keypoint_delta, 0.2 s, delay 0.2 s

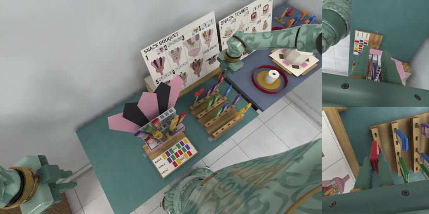R 282 728 526, -1 100 0, 56 1 -83, 12. L -266 468 18, 14 98 11, -57 -1 82, 22. Base. Camera 905, -5 90 43, 100 5 0

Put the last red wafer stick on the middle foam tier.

R498403498502500495498500502 L500500500500500500500500500 B500500500
